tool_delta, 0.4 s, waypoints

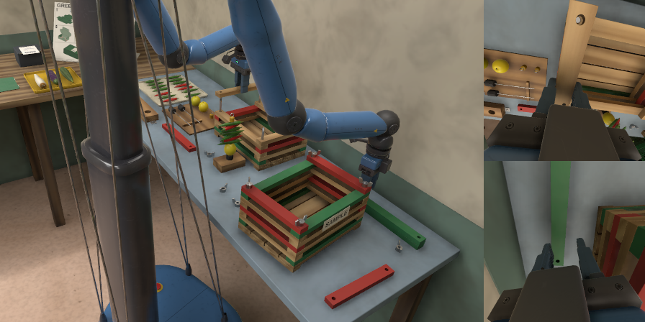R 437 756 1048, -1 100 0, -66 0 -75, 42. L 41 657 1521, 1 100 0, 57 0 -82, 29. Base. Camera 843, 4 55 84, 100 -7 0

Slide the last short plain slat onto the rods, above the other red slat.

R564504523500500527500 L500500500500500500471 B500500500
